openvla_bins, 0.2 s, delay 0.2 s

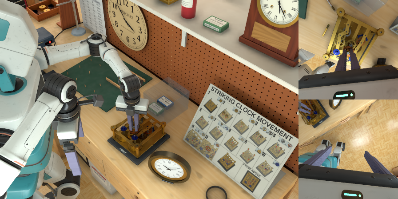R -211 155 969, 1 71 70, 10 70 -71, 128. L -67 122 1429, 1 71 70, 98 13 -15, 13. Base. Camera 1199, -1 -71 -70

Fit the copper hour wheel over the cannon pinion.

128 128 128 128 128 128 255 128 128 128 128 128 128 55 128 128 128
